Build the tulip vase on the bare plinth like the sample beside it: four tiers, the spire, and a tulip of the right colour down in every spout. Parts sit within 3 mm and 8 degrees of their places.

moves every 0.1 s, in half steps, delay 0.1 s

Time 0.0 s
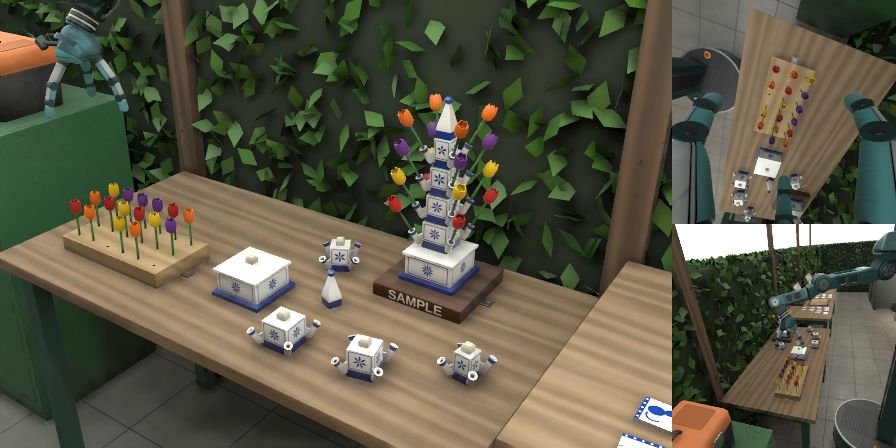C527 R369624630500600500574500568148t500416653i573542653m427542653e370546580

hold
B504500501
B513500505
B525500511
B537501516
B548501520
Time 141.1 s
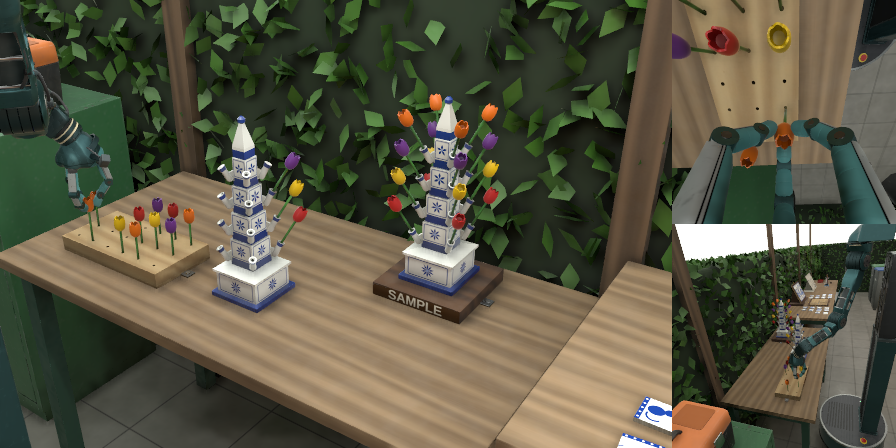C527 R362677623500600500407500462019t500482652i516509652m485509652e365602555

R543436517498504494500
R569438528496508491500
R592436532492510488500
R604436526488512486500
R610438517485512486500
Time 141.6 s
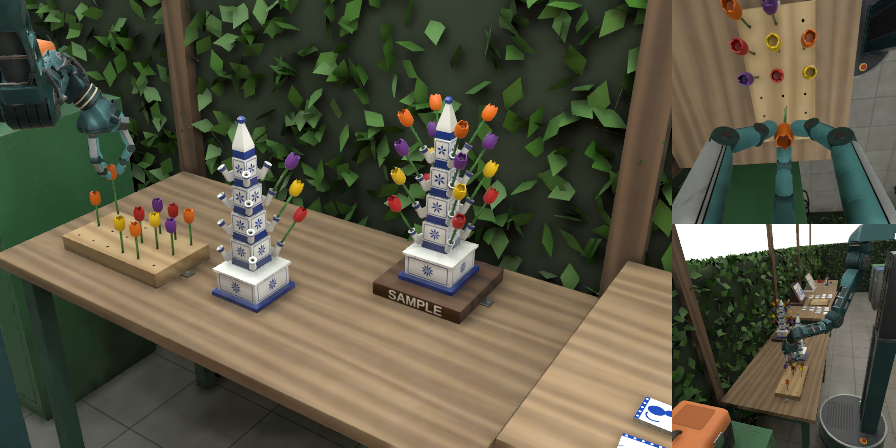C527 R379660628507600496406505468019t500482652i516509652m485509652e369601558

R610438505484514487500
R608436495479514487500
R606432486478514488500
R604430478477514491500
R599426474477516494500
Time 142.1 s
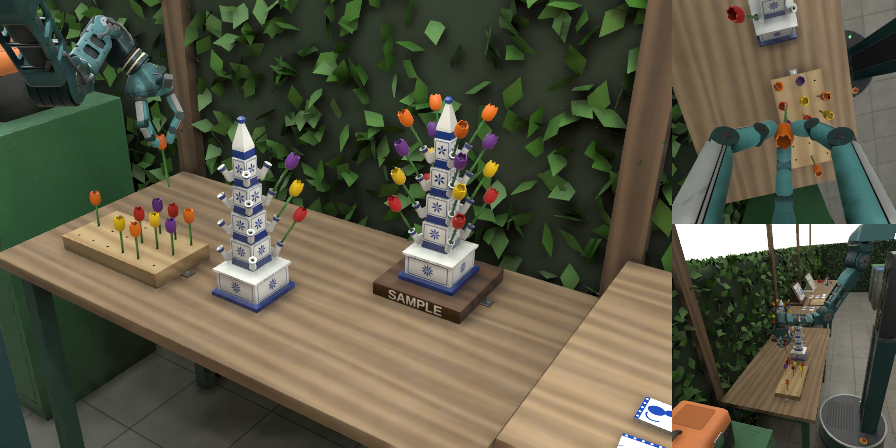C527 R408642627516596477403511478019t500482652i516509652m485509652e378595570

R595422472478516496500
R592420469482516498500
R591418467483514500500
R589418467487514499500
R586424463489514498500
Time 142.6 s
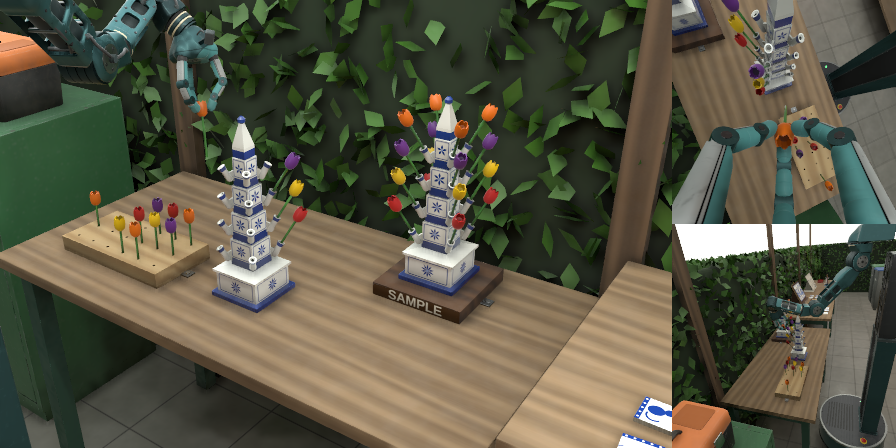C527 R433621618513590459401510491019t500482652i516509652m485509652e390587578

R579442464493512497500
R567464464495510496500
R546492469
R528512474499502498500
R512518482
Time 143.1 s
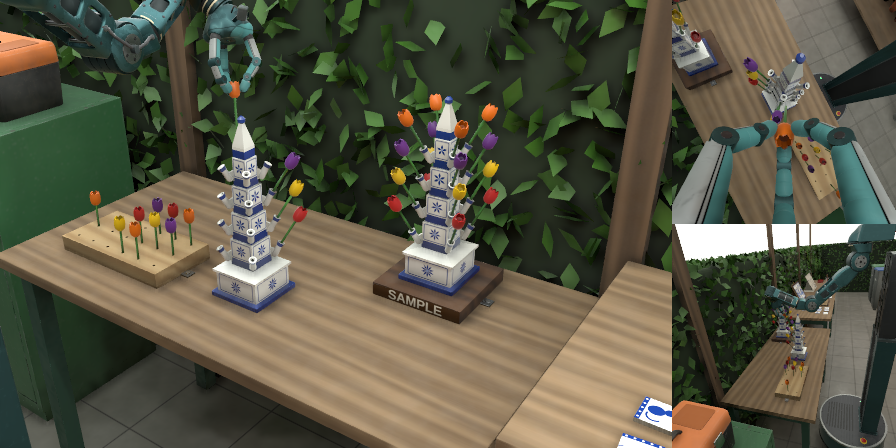C527 R450611609510588454401511499019t500482652i516509652m485509652e401583579

R503512491
R501506497
hold
hold
hold
hold
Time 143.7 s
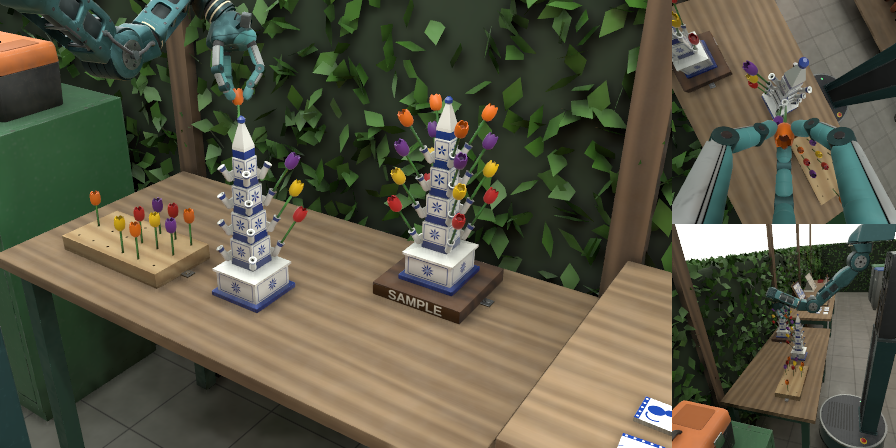C527 R451613607511588453401511499019t500482652i516509652m485509652e402584576

R499510496498500497500
R500520493494498494500
R502528489
R504532485
R505532482
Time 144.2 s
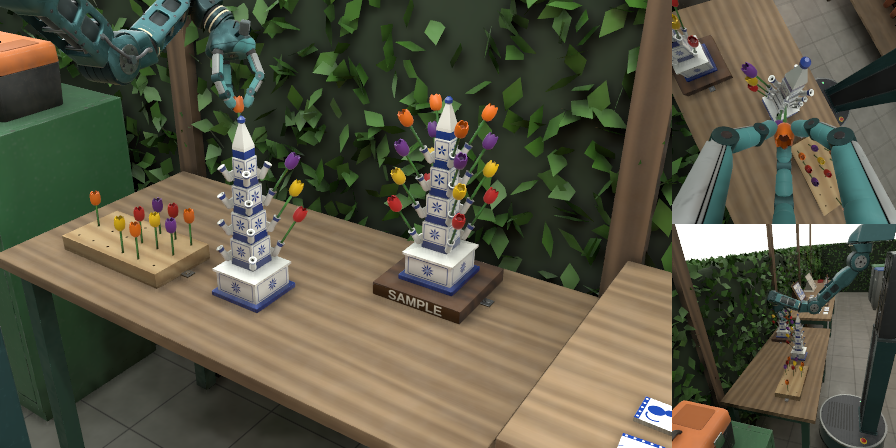C527 R452618605513586451401514498019t500482652i516509652m485509652e401586575

R502530482
R503522486
R500516490
hold
R502502499
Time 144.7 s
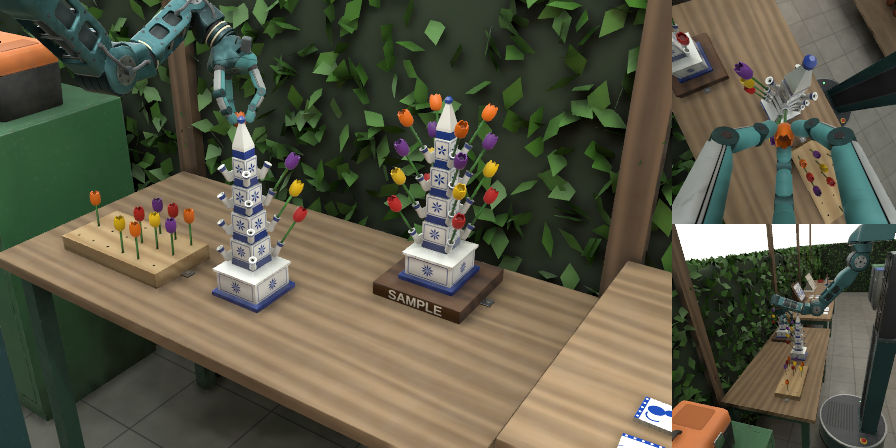C527 R452624601513586451401514498019t500482652i516509652m485509652e400590571

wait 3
Rt500504498i495497498m505497498
Rt500501500i499500500m501500500
Rt500499500i501500500m499500500
Rt500498500i501501500m499501500
Rt500498499i502501499m498501499
Rt500497500i502501500m498501500
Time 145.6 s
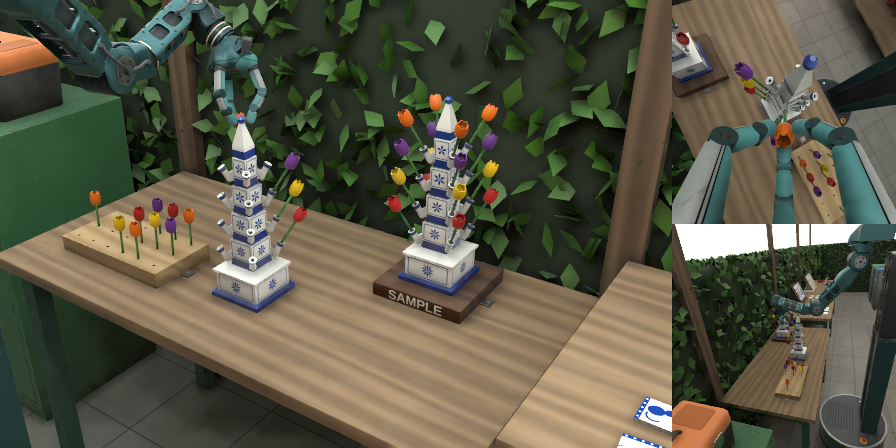C527 R452624602513586451401514498023t500480652i517510652m484509653e400590571

Rt500494500i505503500m494503500
hold
hold
hold
R498496504
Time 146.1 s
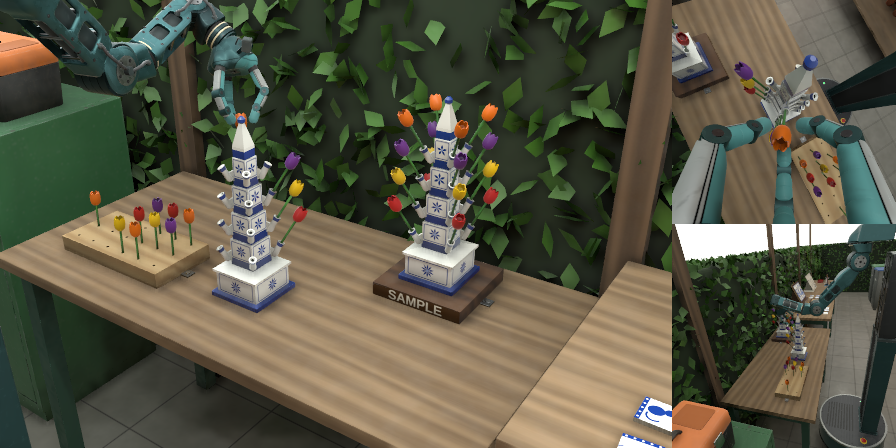C527 R452624601513586451401514498035t500474652i522513652m478513652e400590571

R498486511
R493476522500498500500
R485470532501496502500
R468484538503488505500
R446508546504476509500
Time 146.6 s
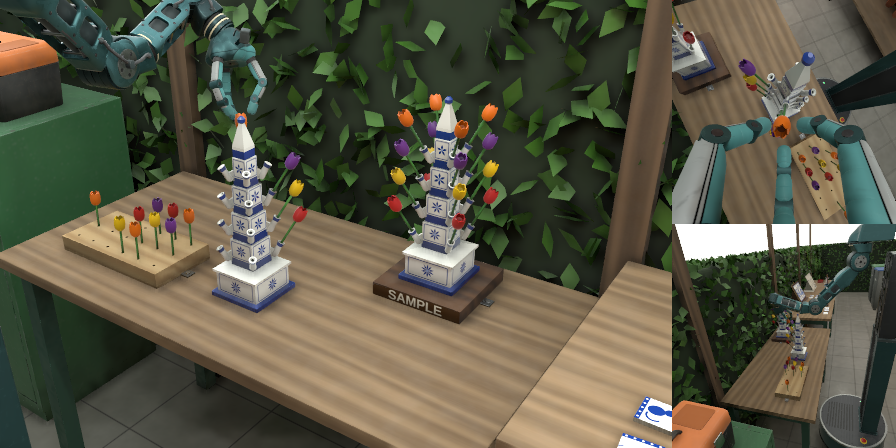C527 R451620606513586452401513496036t500474652i523513652m478513652e400587574

R423532550505464514500
R406546554508454516500
R395556552510452518500
R393562548510452518500
R394564543510452518500
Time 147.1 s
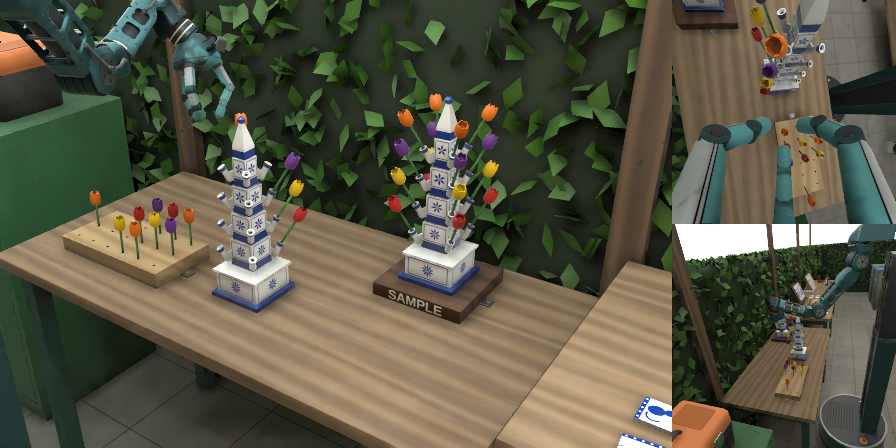C527 R430628619517591462407503464036t500474652i523513652m478513652e389592572

R394566540511452519500
R395568537513452520500
R394568533513454520500
R393568531512454518500
R392568529511452519500
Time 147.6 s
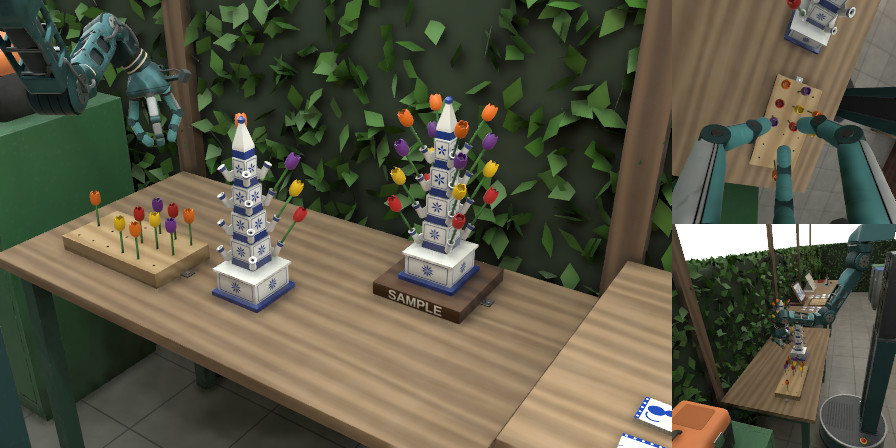C527 R402646630515596478432494427036t500474652i523513652m478513652e378598565

R391570528513452520500
R393570527513454520500
R395570523514456517500
R401570521515458514500
R422568517512468511500
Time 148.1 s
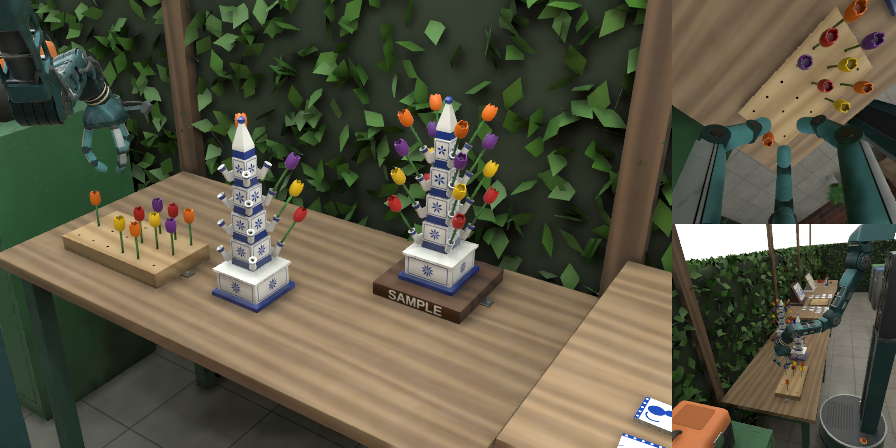C527 R372664638506600493470495405036t500474652i523513652m478513652e372600560

R449566510508480509500
R476558507506490506500
R492546503
R500532500
R503518501
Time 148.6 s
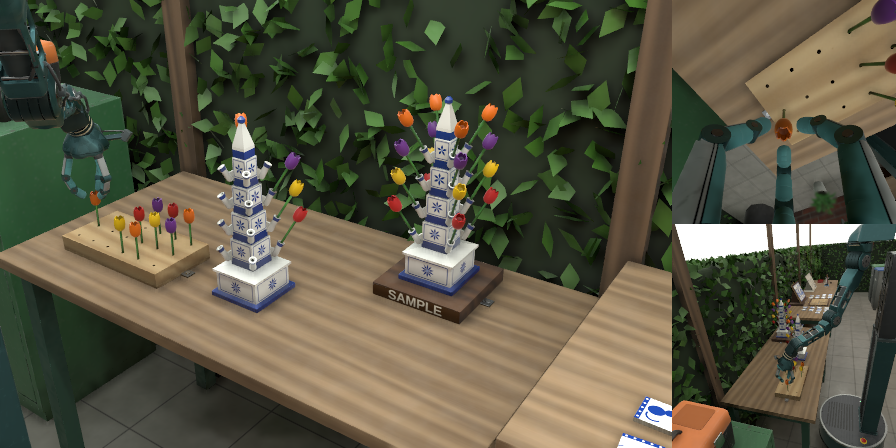C527 R360681641500600500487500401036t500474652i523513652m478513652e369599563

R503508501
hold
R500500500
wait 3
Rt500504500i496498500m504498500
hold
